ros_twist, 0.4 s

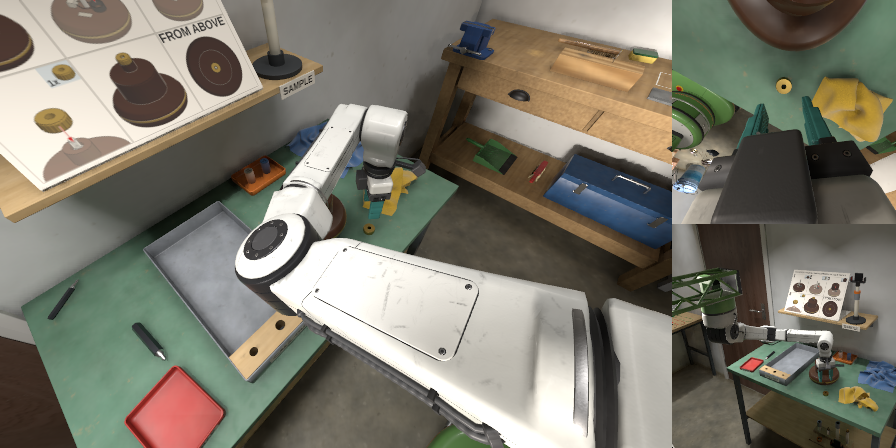R 780 -210 113, 1 0 -100, 83 -55 1, 50. Base. Head -40 53. Camera 499 148 633, 46 -38 -80, -64 -77 0

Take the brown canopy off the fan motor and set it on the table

twist: {linear: {x: 0.108, y: 0.092, z: 0.143}, angular: {x: 0.00, y: 0.00, z: 0.00}}
gripper: {position: 0.050}
cmd_vel: {linear: {x: 0.000, y: 0.000}, angular: {z: 0.000}}
head: {pan: 0.00, tilt: 0.00}
